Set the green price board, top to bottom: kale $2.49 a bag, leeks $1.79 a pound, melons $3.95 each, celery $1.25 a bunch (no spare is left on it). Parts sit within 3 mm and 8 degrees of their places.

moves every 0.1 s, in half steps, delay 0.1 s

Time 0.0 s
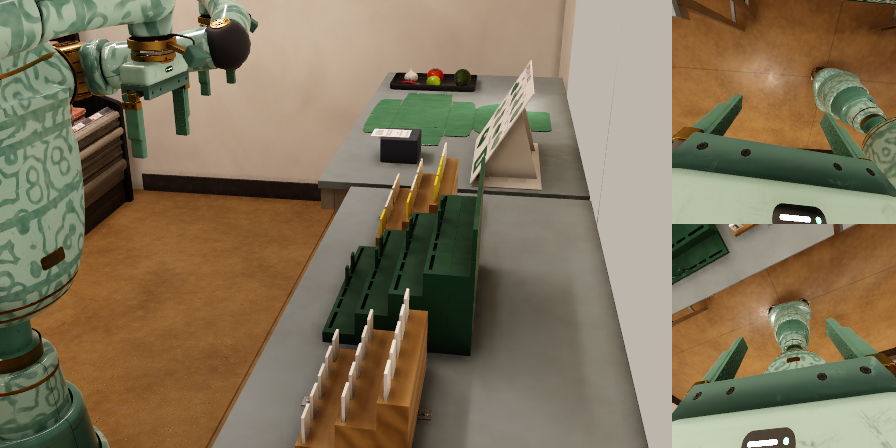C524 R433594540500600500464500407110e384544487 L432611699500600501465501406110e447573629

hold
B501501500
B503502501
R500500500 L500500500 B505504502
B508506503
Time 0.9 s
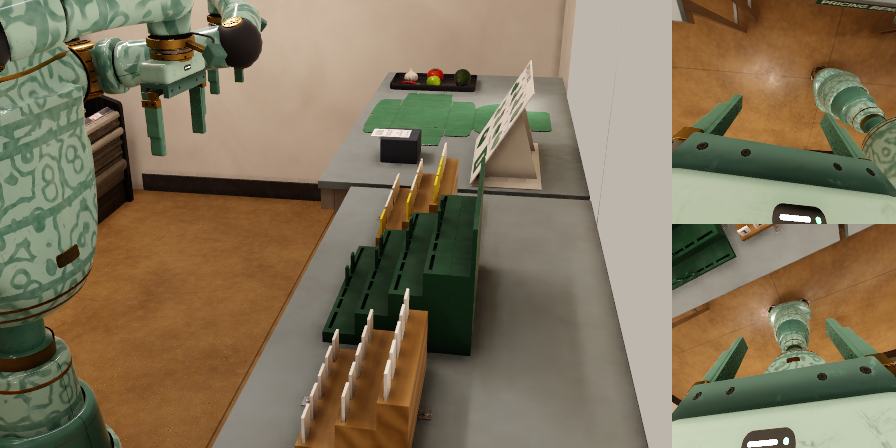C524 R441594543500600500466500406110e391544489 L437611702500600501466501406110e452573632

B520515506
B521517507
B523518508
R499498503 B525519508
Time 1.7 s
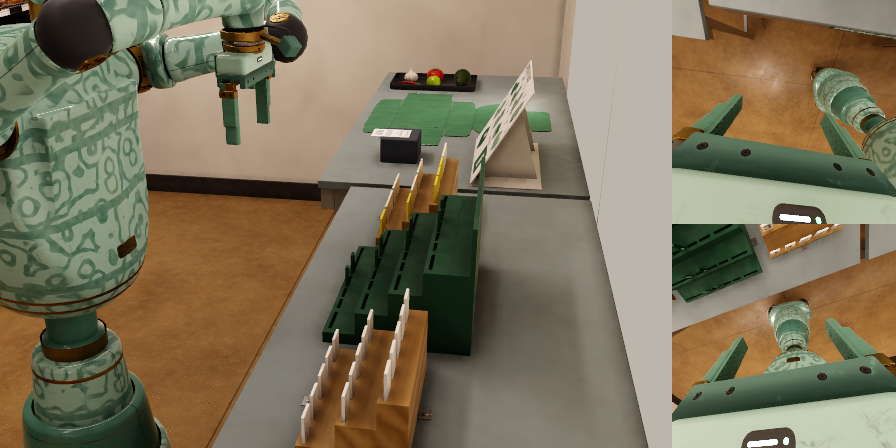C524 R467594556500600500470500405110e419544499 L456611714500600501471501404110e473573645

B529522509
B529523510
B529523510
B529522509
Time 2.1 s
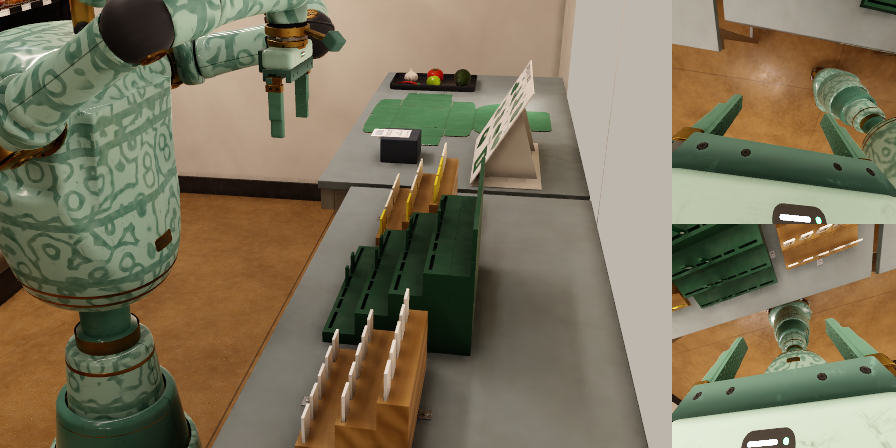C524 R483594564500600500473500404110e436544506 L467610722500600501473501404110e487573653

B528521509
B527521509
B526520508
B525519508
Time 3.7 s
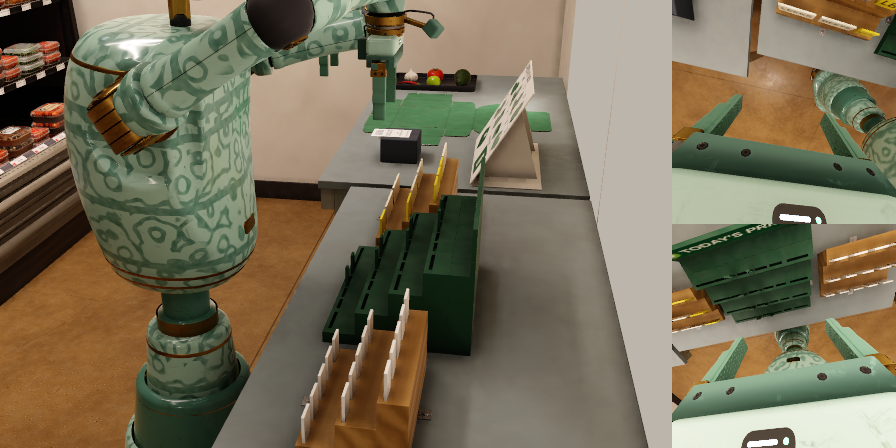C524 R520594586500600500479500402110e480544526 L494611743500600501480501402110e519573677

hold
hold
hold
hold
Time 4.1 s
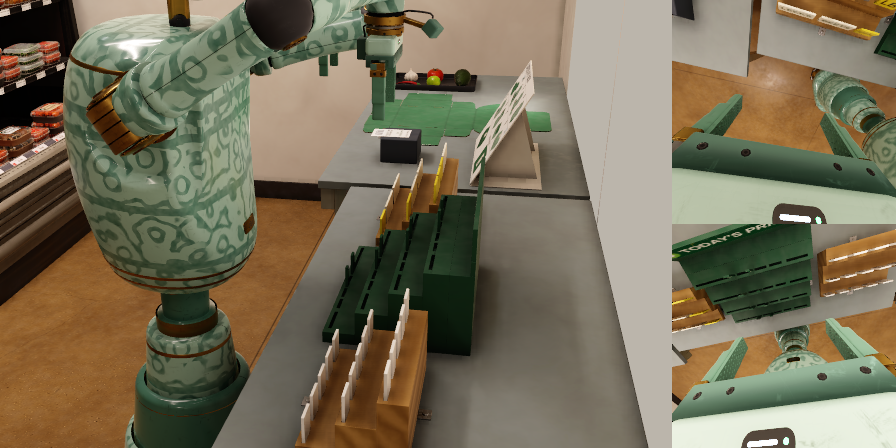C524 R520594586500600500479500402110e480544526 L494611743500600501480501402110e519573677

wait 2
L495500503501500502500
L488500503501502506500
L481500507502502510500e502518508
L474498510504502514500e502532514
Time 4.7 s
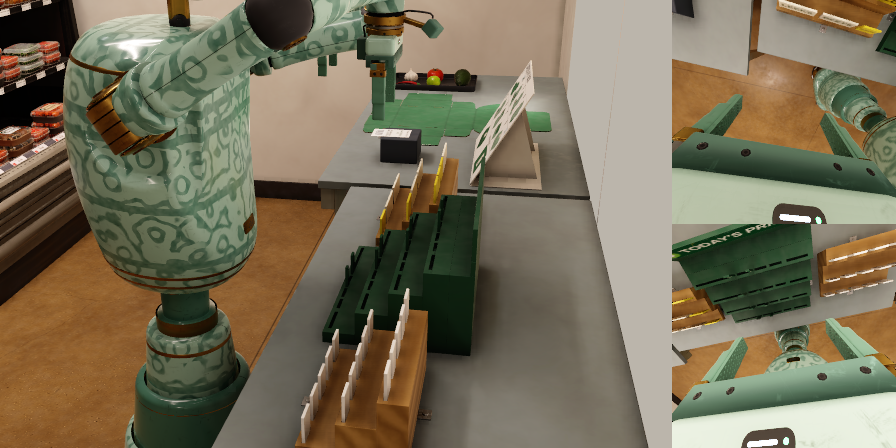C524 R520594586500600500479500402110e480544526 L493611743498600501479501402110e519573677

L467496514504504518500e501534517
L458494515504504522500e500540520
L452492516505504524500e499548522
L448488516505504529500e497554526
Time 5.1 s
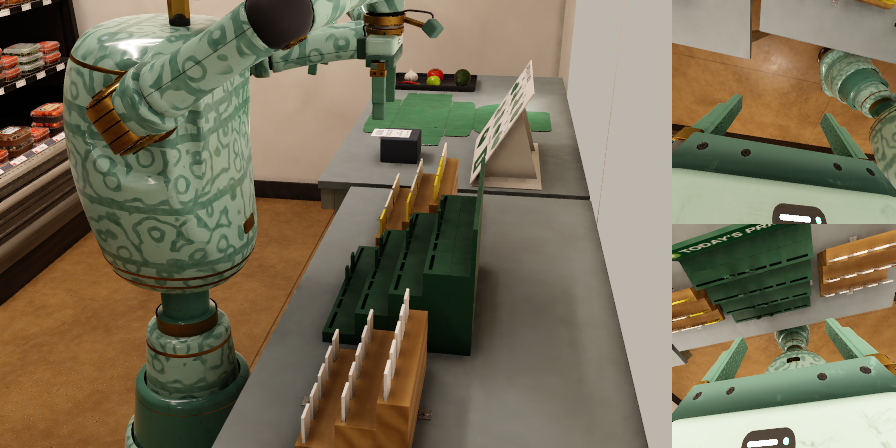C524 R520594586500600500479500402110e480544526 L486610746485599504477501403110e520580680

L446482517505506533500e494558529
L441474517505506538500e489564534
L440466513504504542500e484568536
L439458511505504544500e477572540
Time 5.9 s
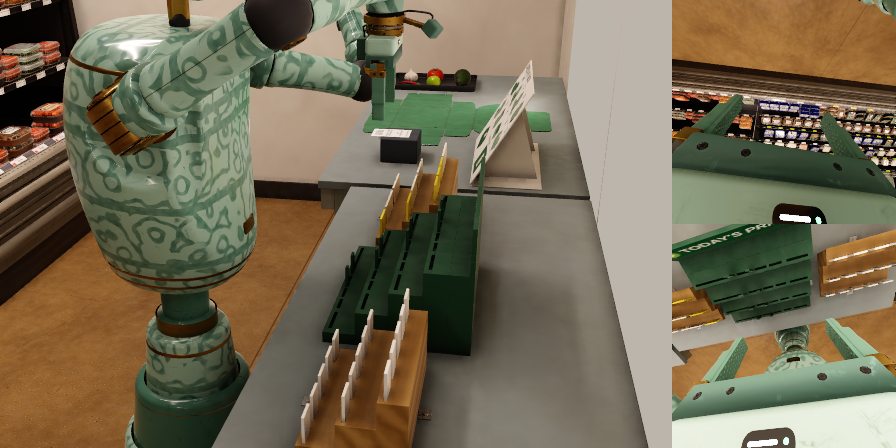C524 R520594586500600500479500402110e480544526 L462595751432573513473491404110e512608696

L477420484503496558500e440564555
L491416476502494561500e433558556
L507418468503492563500e428550558
L523422460505488562500e422540559
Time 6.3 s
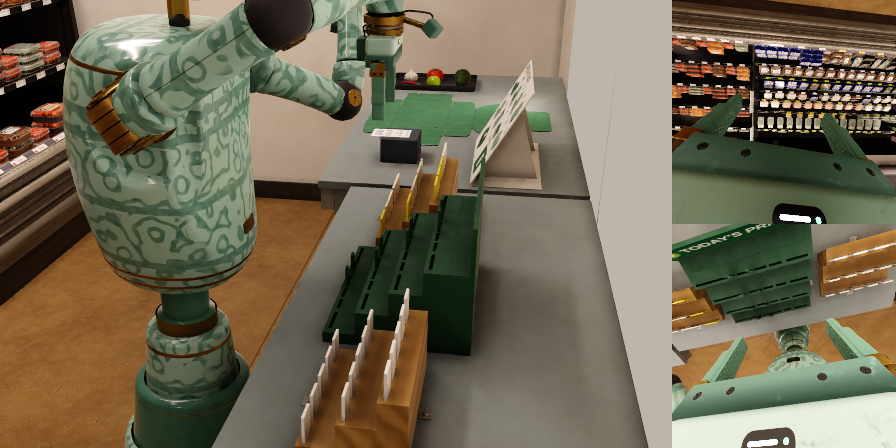C524 R520594586500600500479500402110e480544526 L457578748408536512480482404110e500622708

L539430451506484564500e418528561
L553440444508482563500e417518559
L567454435512480563500e416506557
L584468412526472565500e417490559
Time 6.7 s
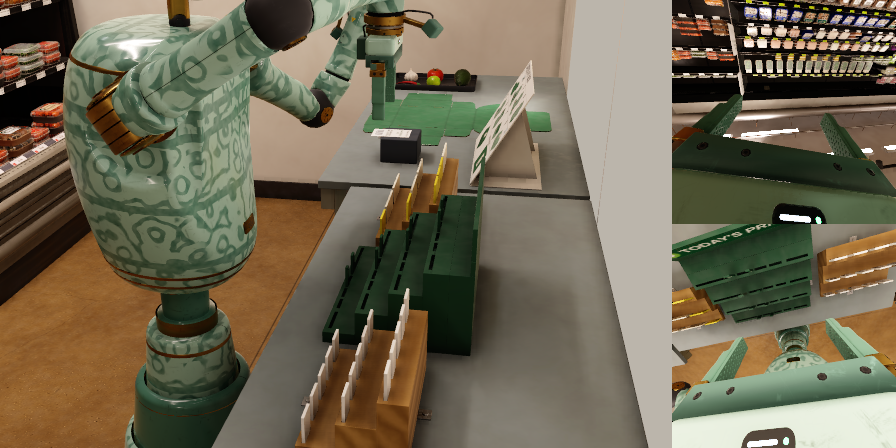C524 R520594586500600500479500402110e480544526 L465562737401489502500482402110e483628721

L606494364559460569500e425470562
L619538322594454564500e442454556
L616592310612458551500e470444545
L595630327608464528500e498448528
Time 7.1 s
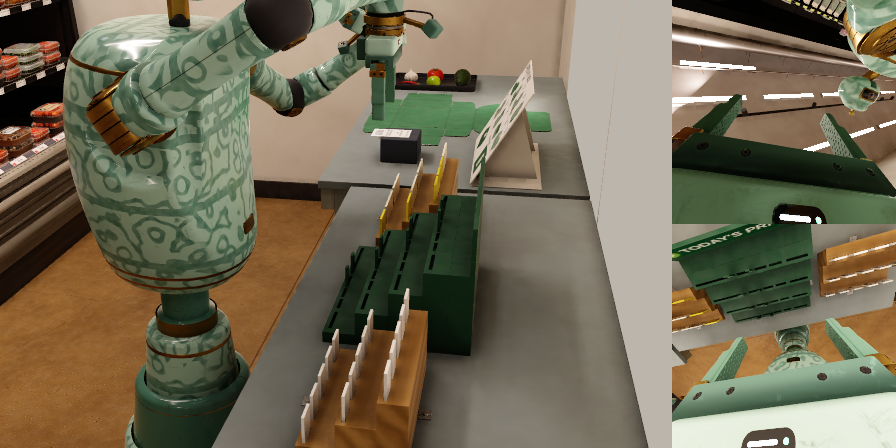C524 R520594586500600500479500402110e480544526 L488562709421452463525529408110e468623733

L568634358586472499500e521458512
L547616389564482476500e536464501
L538606411551488463500e540466496
L537604429548490457500e539464497
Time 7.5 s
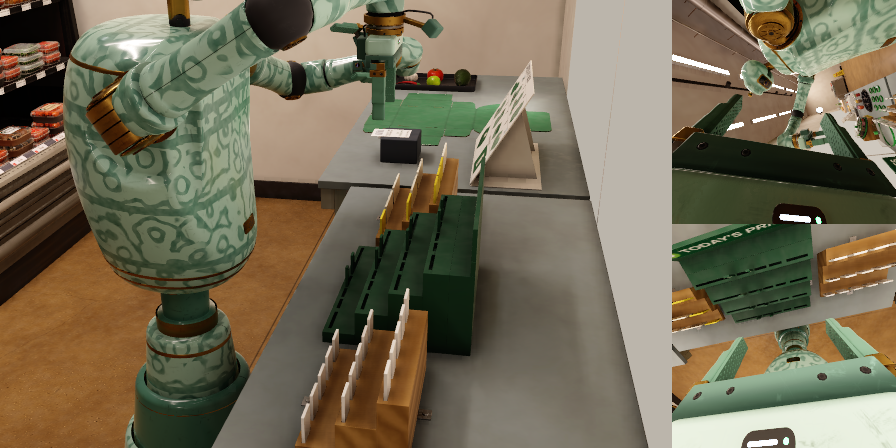C524 R520594586500600500479500402110e480544526 L504589678435484426538578450110e471614736

L539604451547494454500e534464497
L540602472546498452500e530462497
L542598491544500453500e524460500
L544592508544502453500e518464500
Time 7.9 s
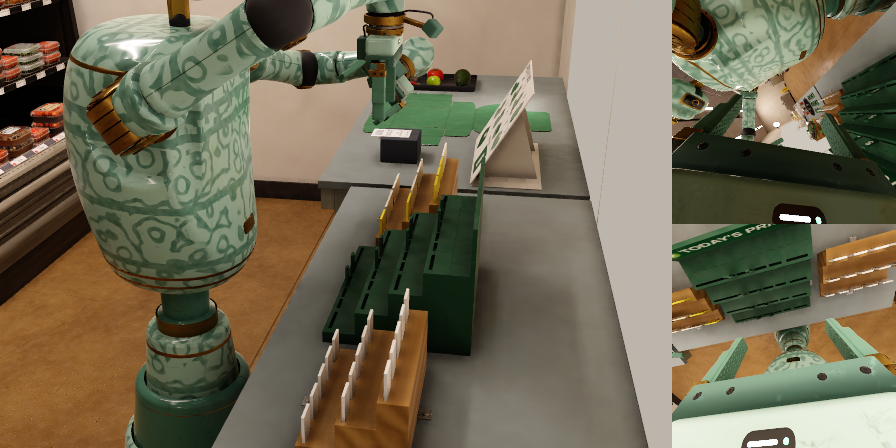C524 R520594586500600500479500402110e480544526 L512612667440530426564574478110e479607735

L546586523542504454500e514462502
L548576535540508454500e512466501
L548566546539510457500e506466504
L547556553537510461500e505470502
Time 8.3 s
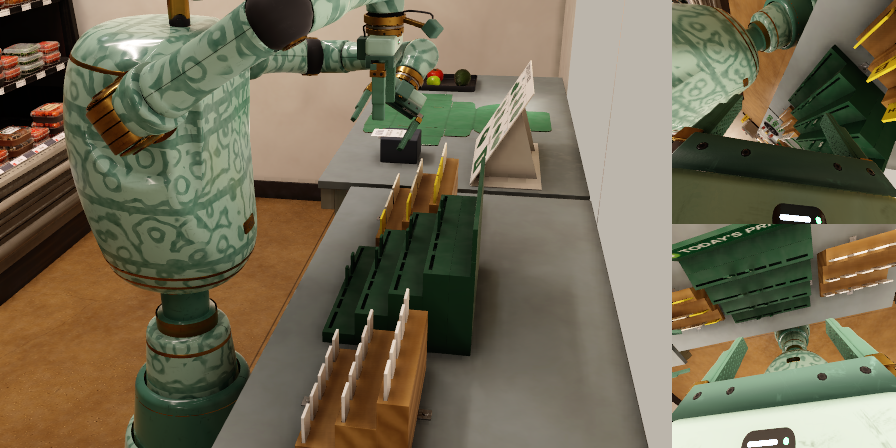C524 R520594586500600500479500402110e480544526 L521631671455569444585552496110e482599735

L546542556533512462500e502472504
L543530553530514466500e502472504
L541520549528516469500e504478500
L539512546525516473500e501478502
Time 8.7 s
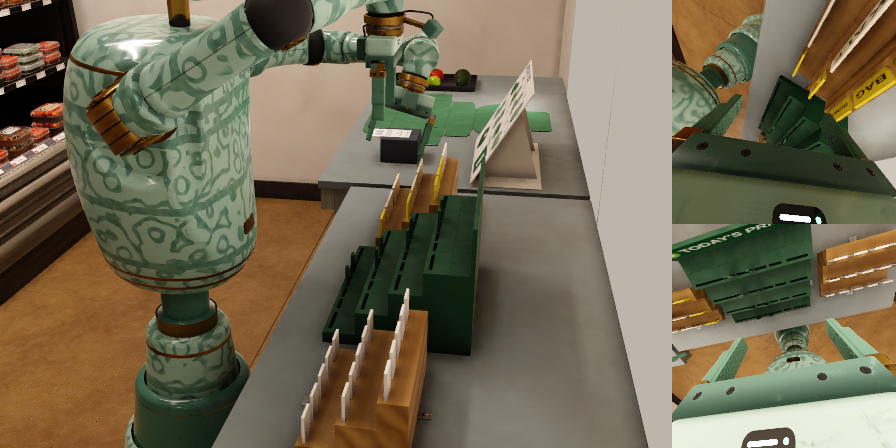C524 R520594586500600500479500402110e480544526 L531642683473591467596527497110e483593736

L535508541522516476500e499478503
L530504539521514479500e502486499
L528500536518512483500e498488501
L523498531516512483500e500488500
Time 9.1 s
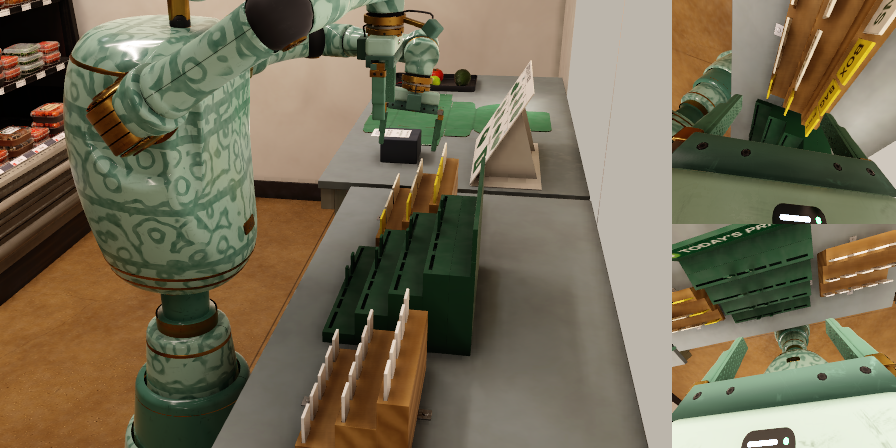C524 R520594586500600500479500402110e480544526 L539644692488598486599511489110e484589736

L519498526514510487500e497486504
L516496524511508490500
L513496518509506491500
L508496512508504494500
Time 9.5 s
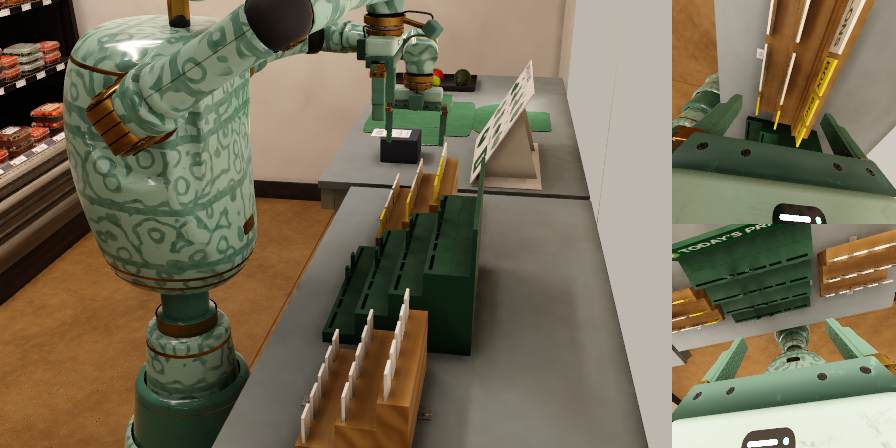C524 R520594586500600500479500402110e480544526 L544644698497600496598502482110e483587736

L503498507
hold
hold
hold
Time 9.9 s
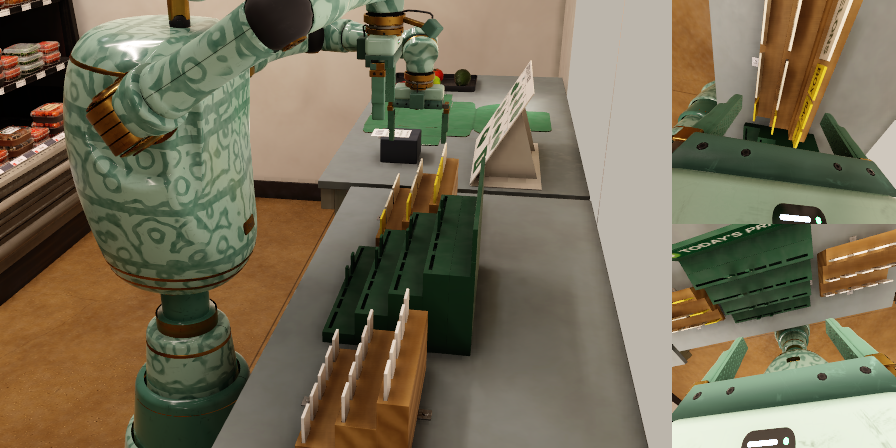C524 R520594586500600500479500402110e480544526 L545643700500600500598500480110e483586736

hold
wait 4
R496506491500508500492 L496510502499502498479
R491516482500518500484 L496522502499502498460
R486528471500526500500 L496530502500500500460
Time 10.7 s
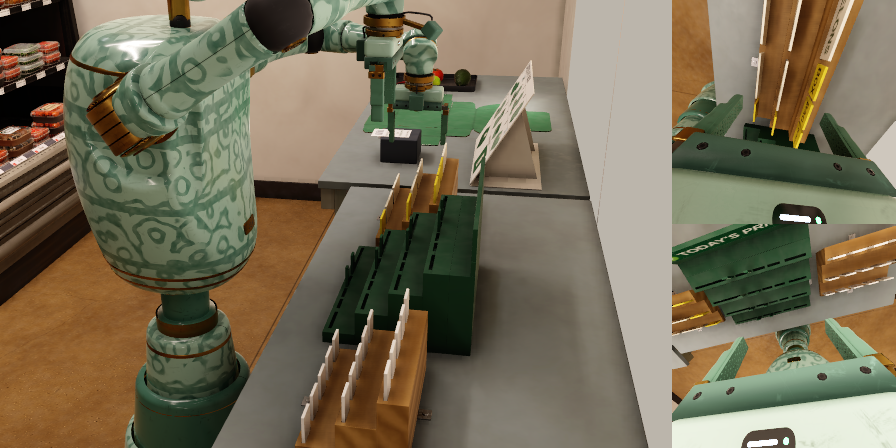C524 R519595585500600500475500403095e480544525 L545645700500600500598500480093e483587736

R486536460500532500493 L499534503502500499468
R480548448500534500500 L498536501
R476556440500534500492 L498536501500500500479
R474562435500534500500 L498536501
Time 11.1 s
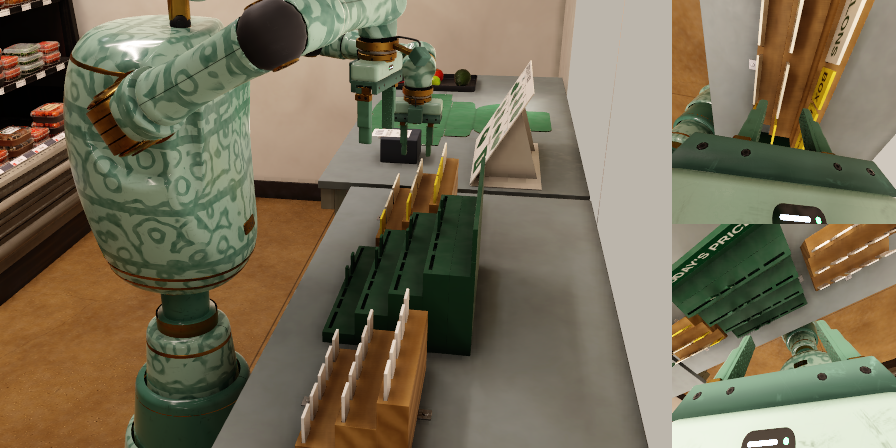C524 R516604576500600500453500412079e478549516 L545653701500600500598500479032e483589736

R472562431500536500492 L500536500
R472562431500536500500 L499534498
R473564433500534500492 L497534499
R473564433500534500500 L498526501
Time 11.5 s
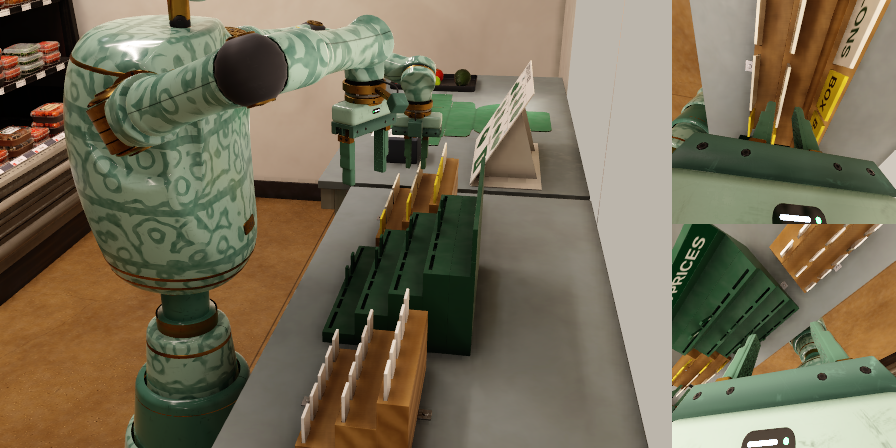C524 R510618561500600501431501427063e472557501 L545661701500600500598500480024e484591736

R473564433498534501492 L500518500
R473562433498534501500 L500508500
R472562431500534500493
R472564431500534500500
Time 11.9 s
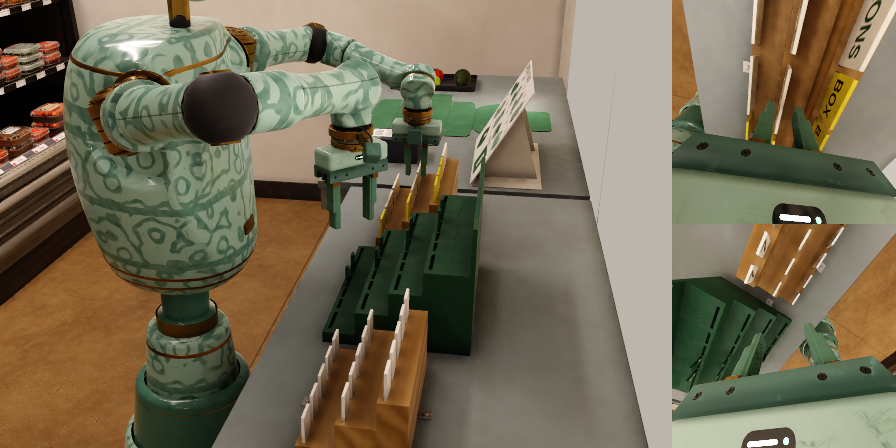C524 R504632546500600500415500447048e463566490 L545664701500600500598500480024e484592735

R473564433500534500492
R474566435500534500500
R475568437498534501492
R476570440498534501500
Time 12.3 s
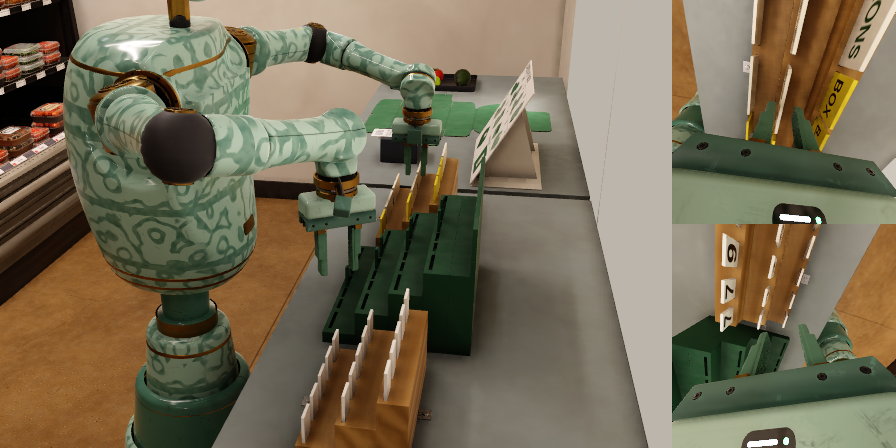C524 R498647532500600501404500471032e451575481 L545664701500600500598500480024e484592735

R478574444500534500492
R481578449499534498500
R483580459499534498500e476528491
R490570474500534500500
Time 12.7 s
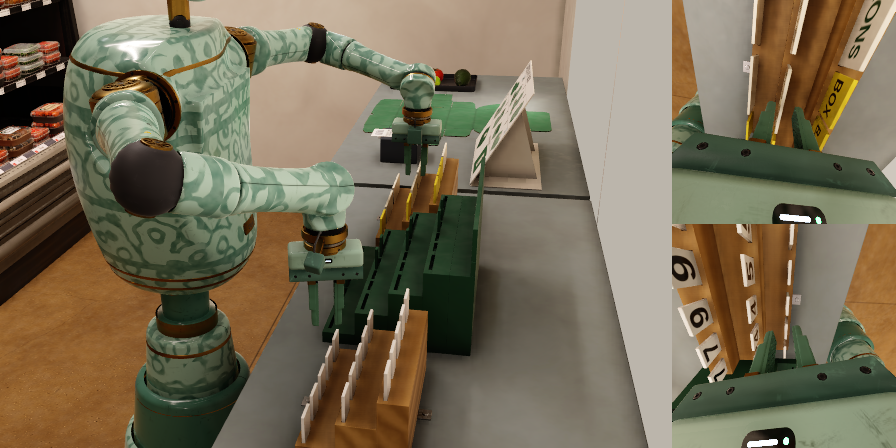C524 R494664520500600500400500496024e442584476 L545664701500600500598500480024e484592735

R494554487500532500500
R497536495500526500500
R499520498500518500500
R500508500
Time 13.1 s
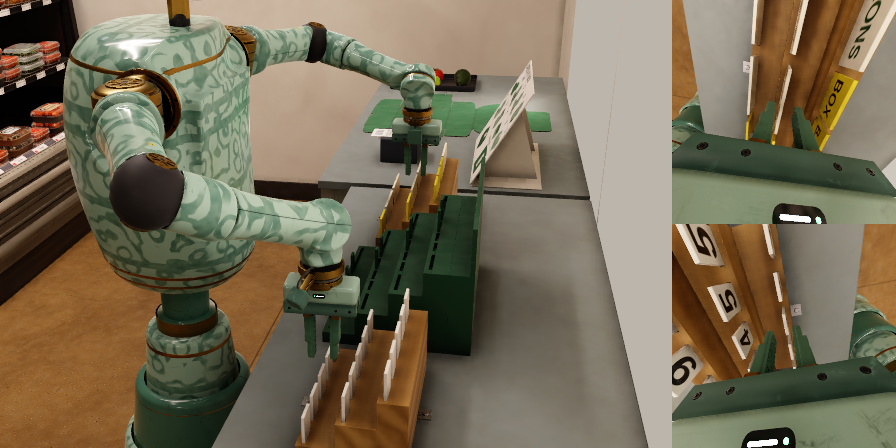C524 R492675517500600500402499518024e441589476 L545664701500600500598500480024e484592735

R500502500
hold
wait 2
L496518497497498499500
L493536494
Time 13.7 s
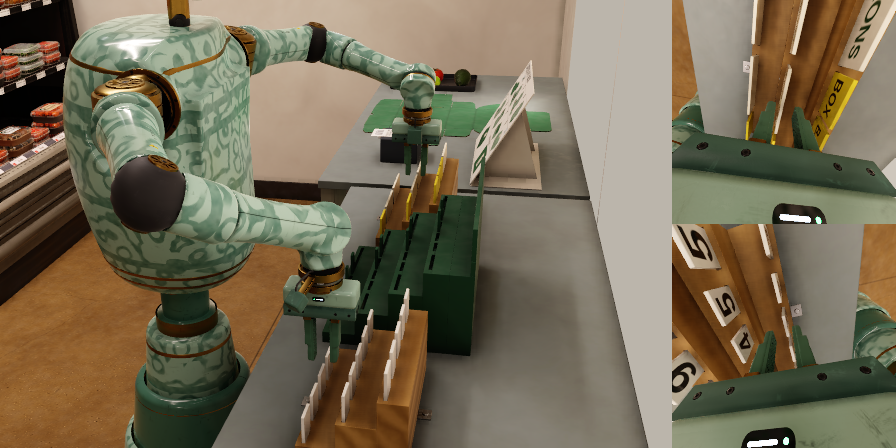C524 R492675517500600500402500520024e442589476 L545664701500600500598500480024e484592735

L494540496
L499536498
L500524500
hold
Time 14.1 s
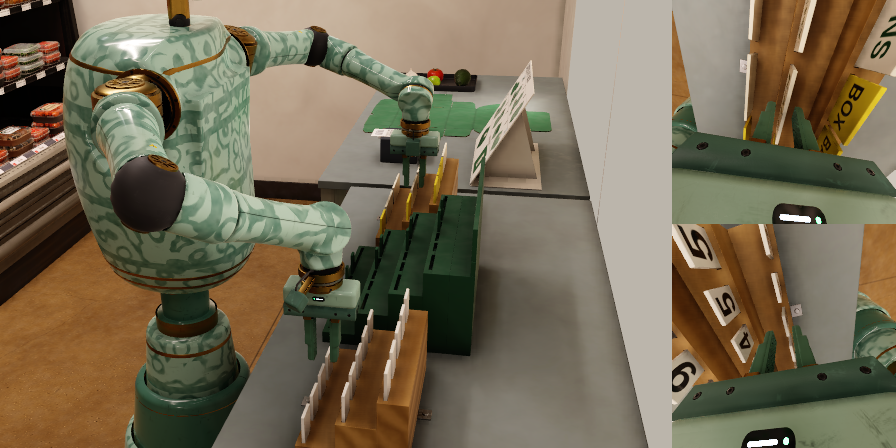C524 R492675517500600500402500520024e442589476 L544672700500600499598500481024e485594734

L498500501
L497500499500498500476
hold
hold
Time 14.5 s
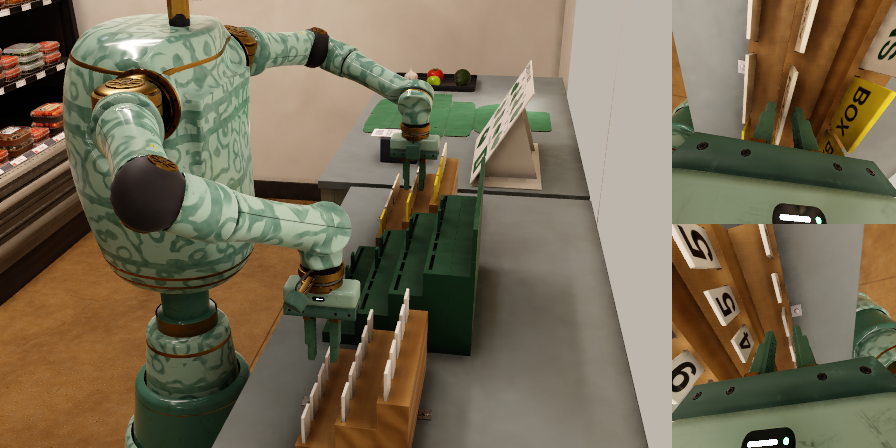C524 R492675517500600500402500520024e442589476 L544674700500600499598499481010e485595734

hold
L500498500
L500494500
L500490500
L498482501
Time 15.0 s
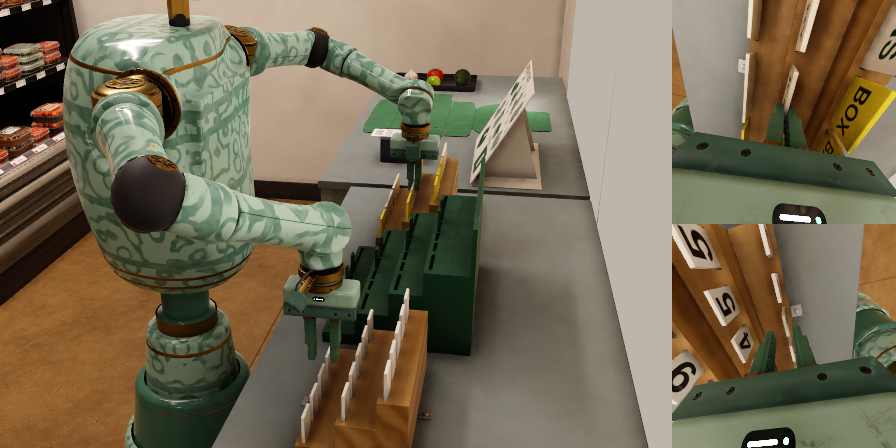C524 R492675517500600500402500520024e442589476 L544673700500600499598499482004e485595734

L499472503
L501456502
L501442497
L502430486
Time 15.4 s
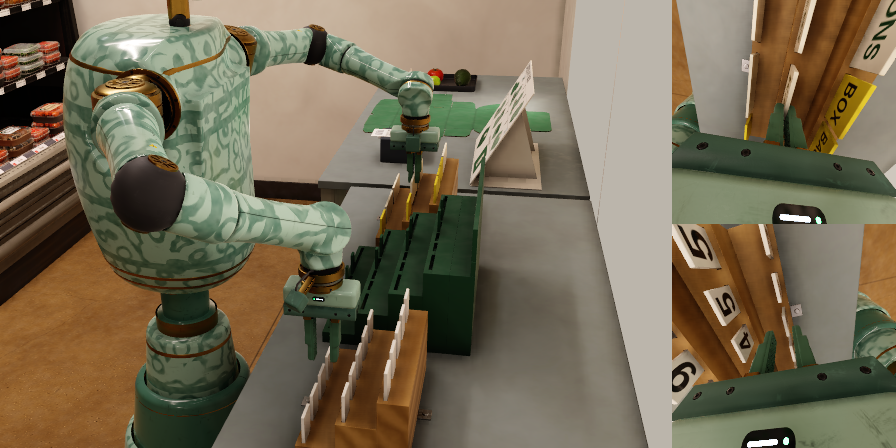C524 R492675517500600500402500520024e442589476 L544667700501600499598499482004e484593735

L504426471
L509438445
L513452421e545486470
L518464407
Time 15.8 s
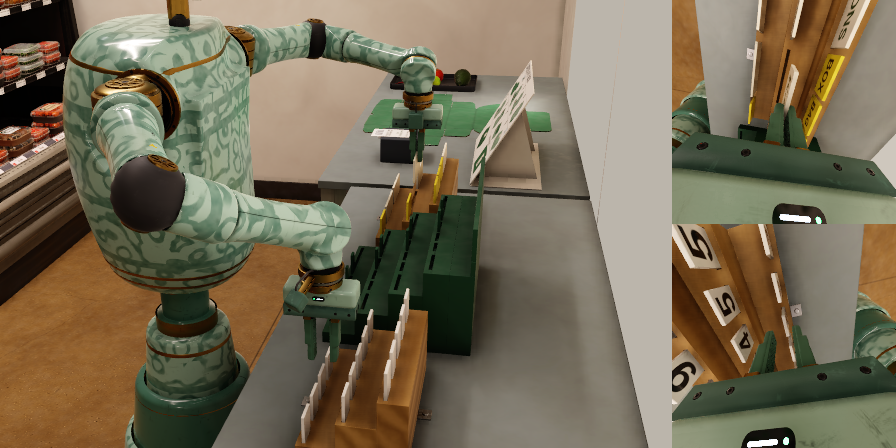C524 R492675517500600500402500520024e442589476 L545653693500600499598499481004e486589734

L519472405
L517478404499502498500
L517480404
L517482404
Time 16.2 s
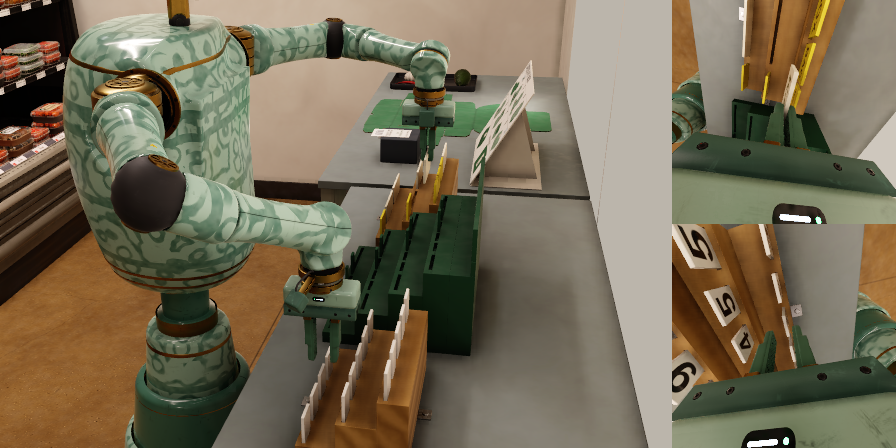C524 R492675517500600500402500520024e442589476 L549646673500600499598500481004e498588724

L518482403500500500500
L518484403
L517488404
L515492409
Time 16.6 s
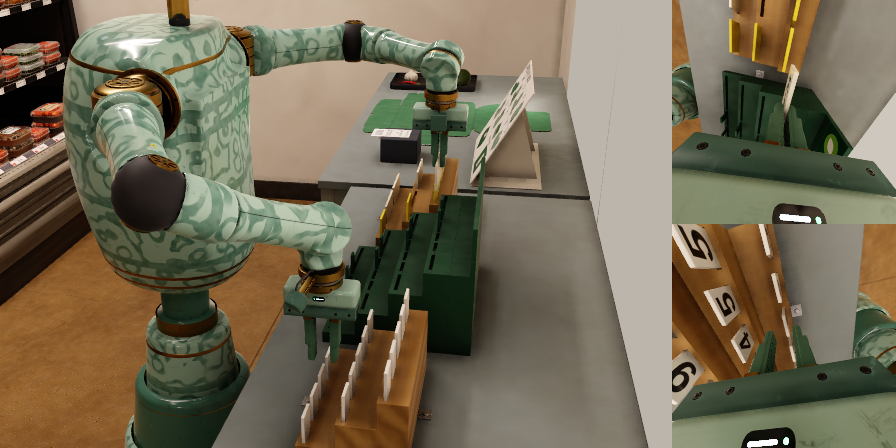C524 R492675517500600500402500520024e442589476 L553643652500600500598500481004e510587710

L513498421
L510508442
L506516466499502498500
L502516486
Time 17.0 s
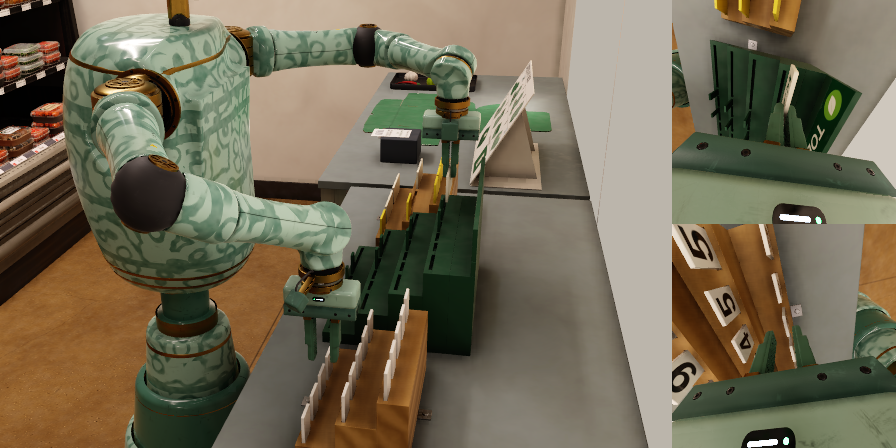C524 R492675517500600500402500520024e442589476 L556643635500600500598500480004e516587695

L500510496500500500500
hold
L498500501
hold
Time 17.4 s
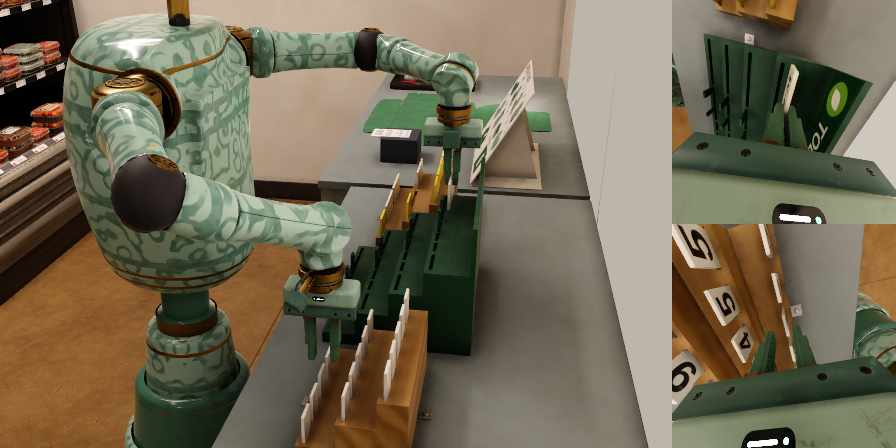C524 R492675517500600500402500520024e442589476 L557645633500600500598500480004e517588693

hold
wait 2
L491502500
R498502501 L482504500501498502500
R494512501 L483504501
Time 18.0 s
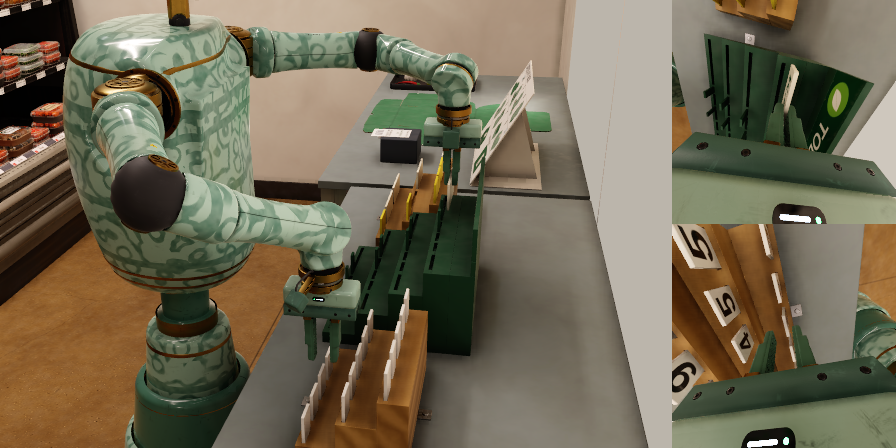C524 R492675517500600500402500520024e442589476 L556646633500600500598500480004e517588694

R491524500 L489504501
R494536501500502500500 L494506501
R498540501 L498510501
R500530500 L500510500
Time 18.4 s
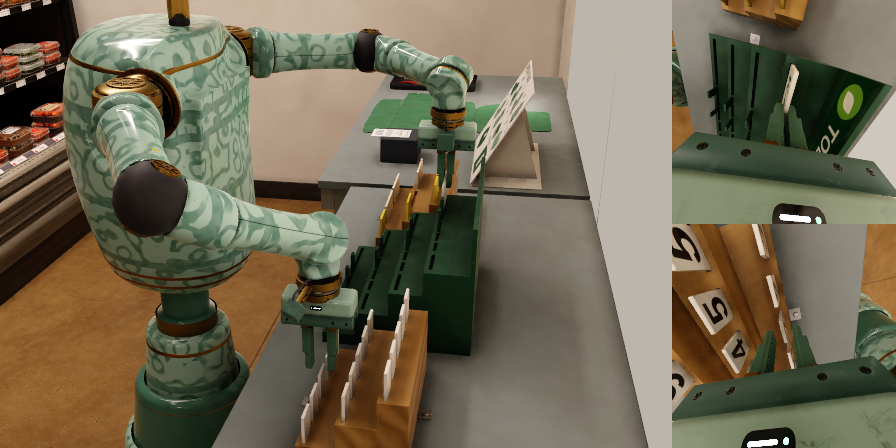C524 R491680517500600500402500521024e442591477 L553647633499600500598501481004e516589694

R500516500 L500510500
R500506500 L498512501
R498502501499500498476 L498514501
L498512501
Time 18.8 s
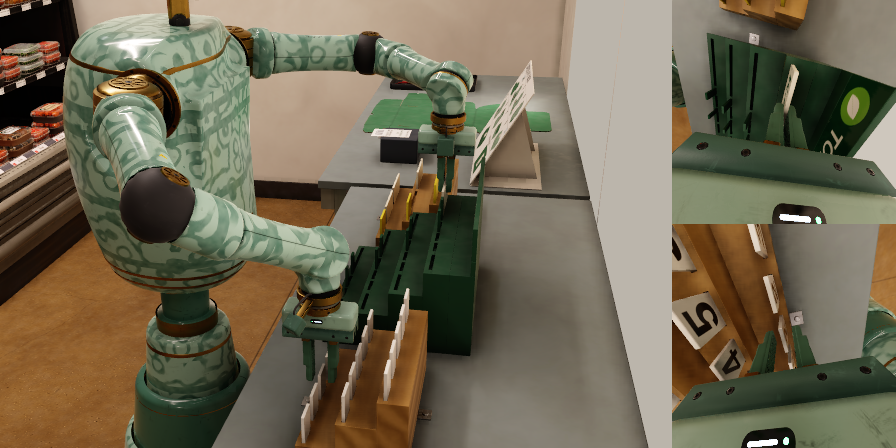C524 R491685517500600500402500521024e444593477 L553649633499600500598501481004e516591694

R498500501500500500500
L500502500
hold
L498500501500500500500
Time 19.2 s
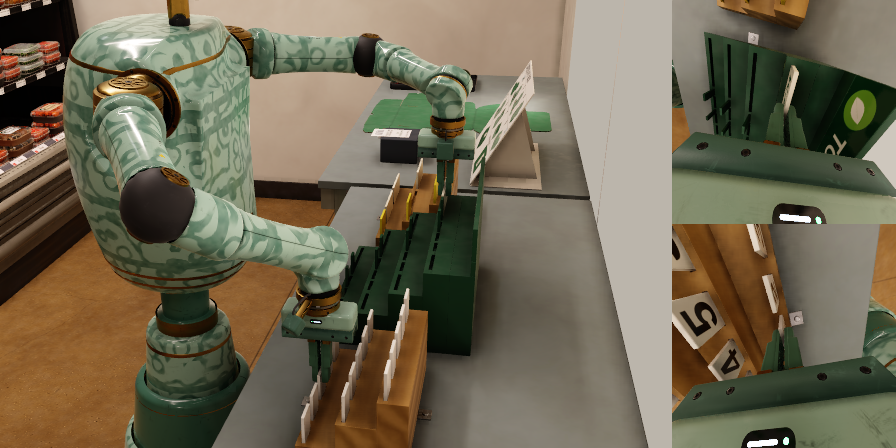C524 R491685517500600500402500521004e444593477 L553651633499600500598501481004e516592694

hold
hold
hold
R500496500 L500500500500500500520
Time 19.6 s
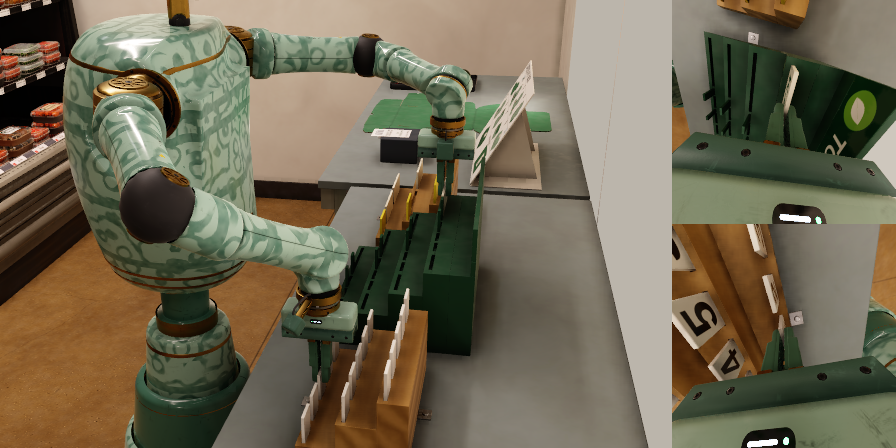C524 R491685517500600500402500521004e444593477 L553651633499600499598501481004e516592695

R500490500 L500498500
R500480500 L500494500
R498470501 L498486501
R497456499 L497474504
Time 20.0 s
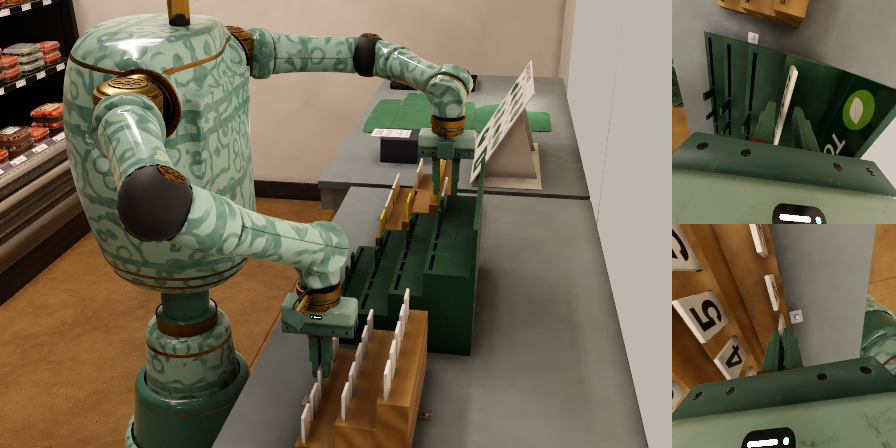C524 R491682517500600500402500521004e443592477 L554650633499600499598501481024e516592695

R500444500 L500462509
R507430510 L502458528
R516424524 L502462547
R528428544 L503474563
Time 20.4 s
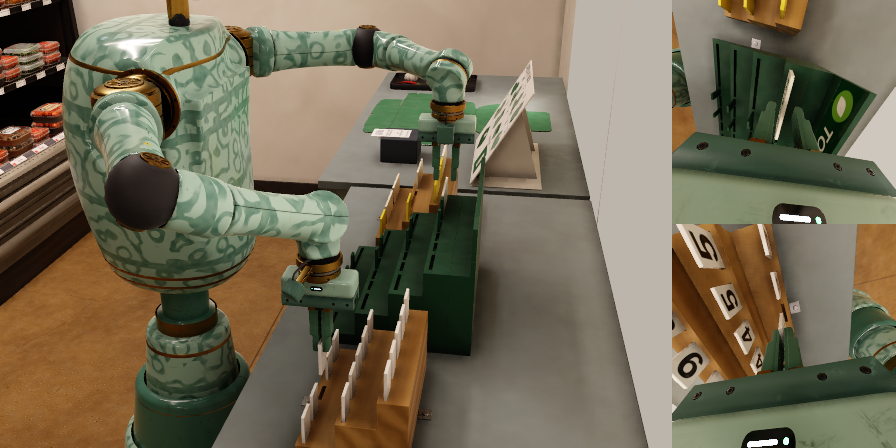C524 R492669518500600500402500521004e440588476 L554643637499600499598500481024e516587697

R539438564 L504490569
R548450574e577472532 L505500571
R552456577 L504506569
R553460579 L504510569
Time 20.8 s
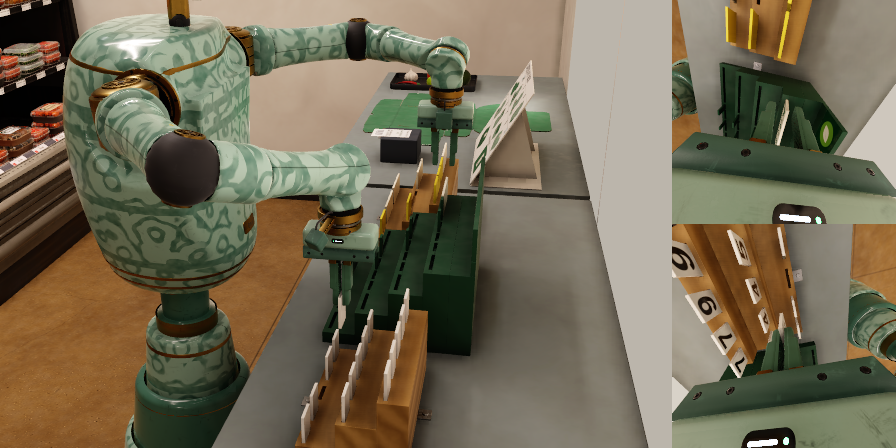C524 R502657532500600500402500521004e452582480 L555641652500600499598500481024e511585707

R551462580 L504512569
R551464580 L502514570
R551464580 L503514567
R554464581 L503516567
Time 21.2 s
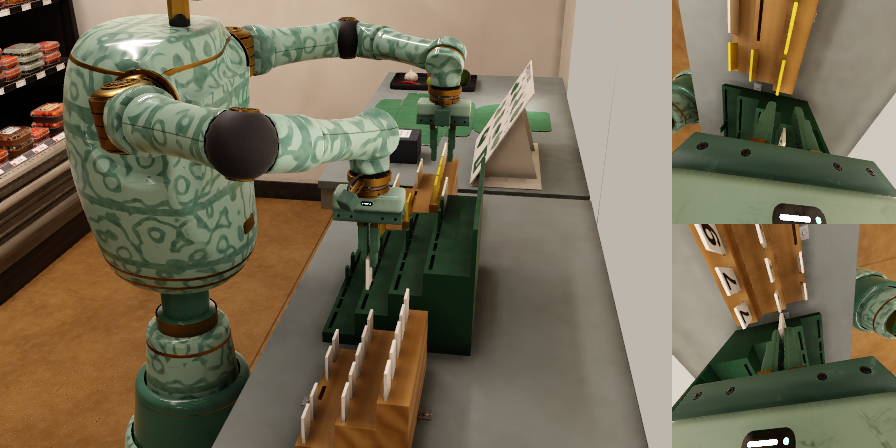C524 R513648549500600500402500521004e469578492 L556644667500600499598500481024e505586716

R554466581 L503516567
R551466580 L503520567
R551466580 L504522565
R553466579 L501526555
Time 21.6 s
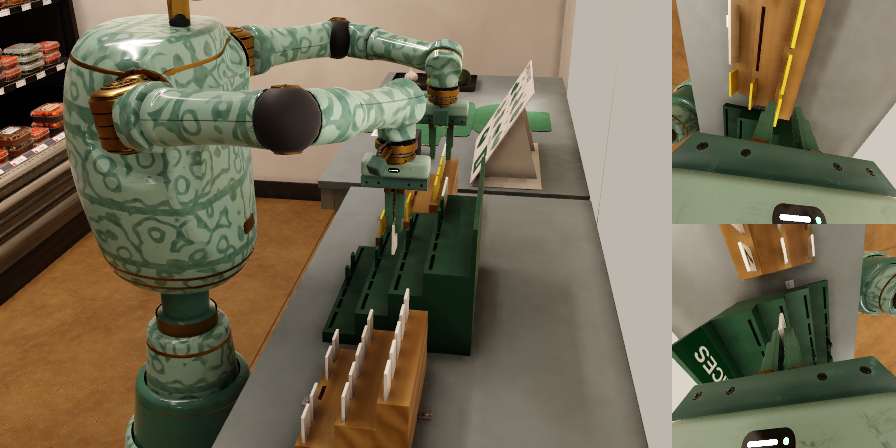C524 R525641567500600499402500521004e482575507 L557648681500600499598500481024e499587723

R553464579 L503528543
R553466579 L500526524
R552468582 L499518507
R554472581502500499500
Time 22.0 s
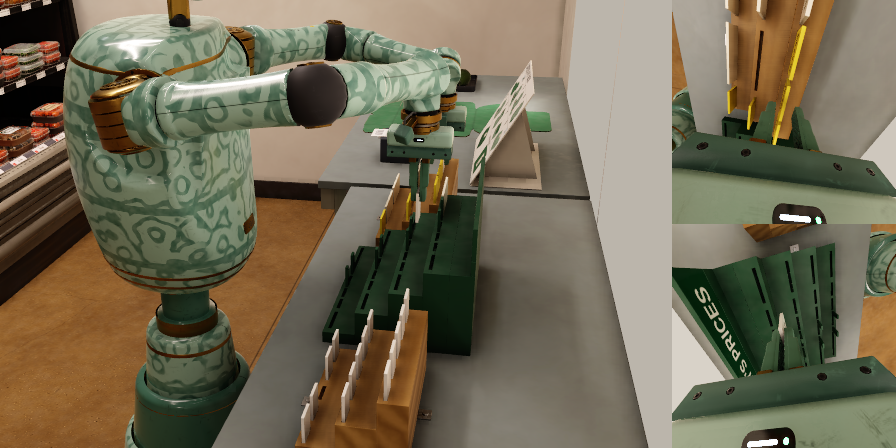C524 R537633584500600499402500521004e491572526 L557654689500600499598500481024e496589726

R554476581 L500502500499500498500
R555492580500500500500
R551512575
R531544547
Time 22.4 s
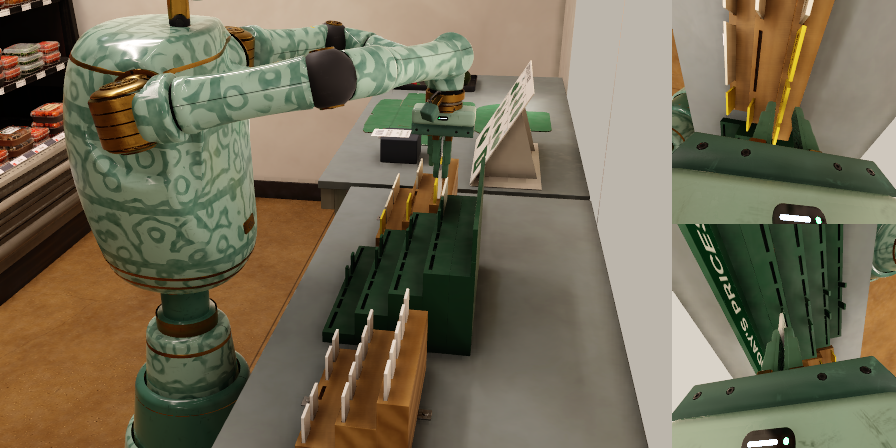C524 R549630602499600500402499521004e495571551 L557655689501600499598499481024e496590726

R512566516
R504564498 L498496496
R501546497
R500526500
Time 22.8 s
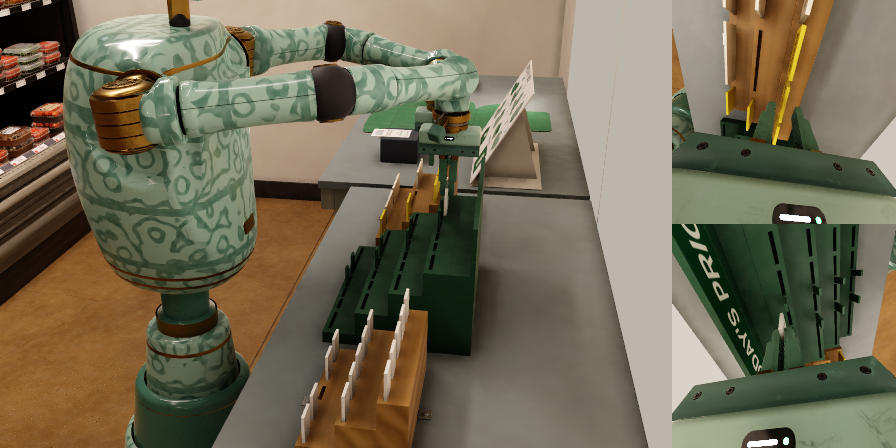C524 R552642606500600500402500521004e495580562 L557654689501600499598499481024e496590726

R498514501
hold
hold
hold
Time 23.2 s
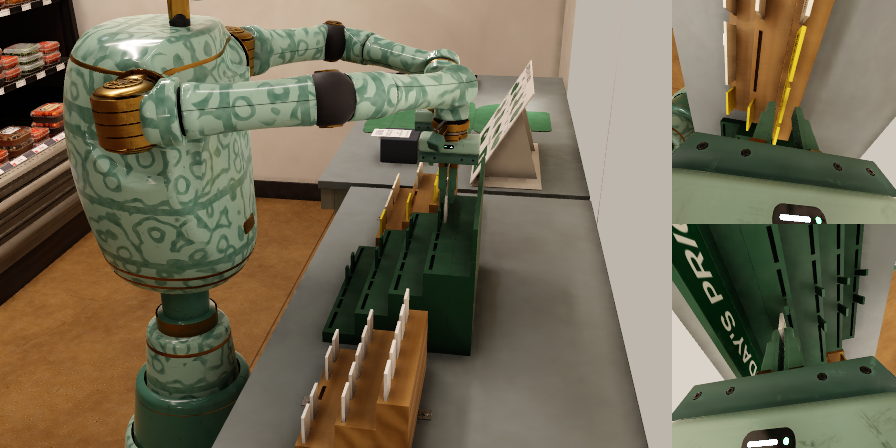C524 R552645606500600500402500521004e496582562 L557654689501600499598499481024e496590726

hold
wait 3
R497498499
hold
hold
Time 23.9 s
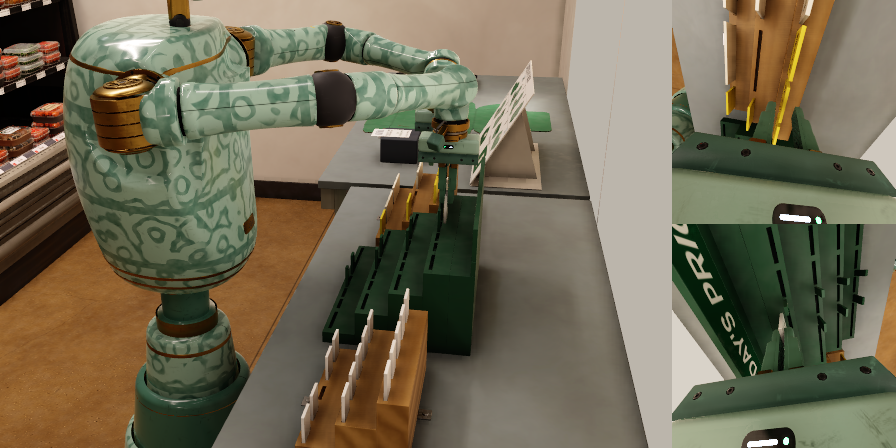C524 R552645606500600500402500521004e496582561 L557654689501600499598499481024e496590726

hold
R493502499
R485504501499498498500
R485504501
R489504501
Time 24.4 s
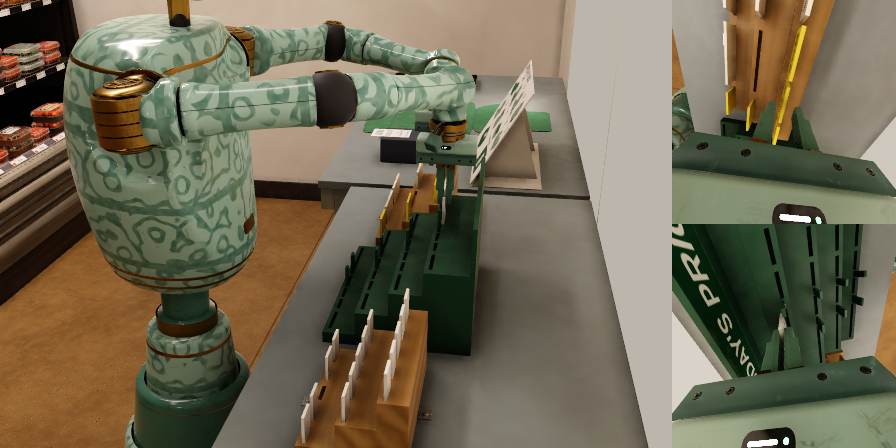C524 R550645606501600499402501520004e496582559 L557654689500600499598499481024e496590726

R496506500
R498508501
R500510500
R500512500
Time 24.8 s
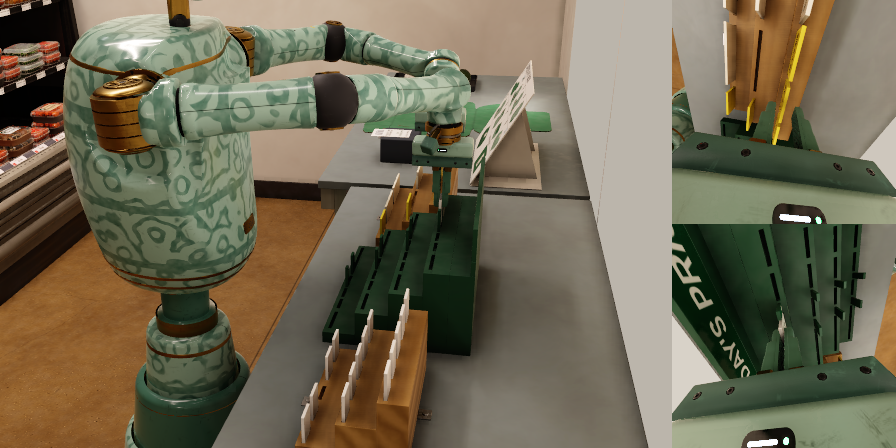C524 R549647606501600499402501520004e496582558 L557654689501600499598499481024e496590726

R497514499
R497514499
R499510498
R500506500
